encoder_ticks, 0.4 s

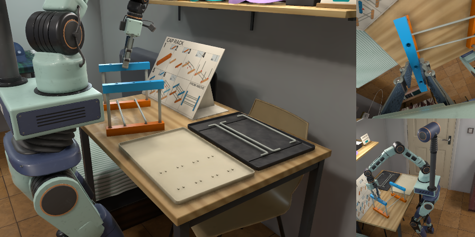R joints -35 39 7 87 9 62 54, 393 377 206, -24 8 -97, -32 -95 0, 21. Torso joints 397. Base. Camera -189 -873 498, 52 77 -37, 83 -56 0
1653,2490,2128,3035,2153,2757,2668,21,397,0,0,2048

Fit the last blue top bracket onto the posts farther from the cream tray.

1647,2505,2127,3036,2148,2738,2667,0,397,0,0,2048
